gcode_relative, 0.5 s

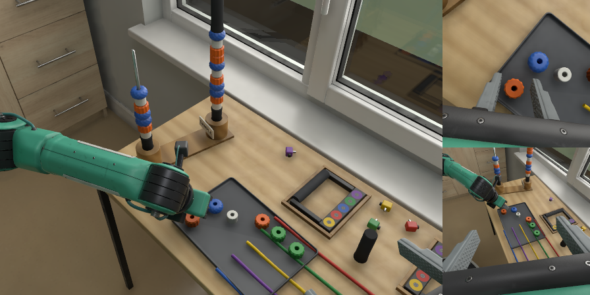R 434 -221 393, 43 79 -44, 90 -40 16, 110. L 558 164 60, 48 18 -86, 36 -93 0, 42. Base. Camera 160 -249 817, 54 45 -71, 65 -76 1

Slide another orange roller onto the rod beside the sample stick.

T2 G91 G1 X-0.4 Y-1.0 Z-17.2
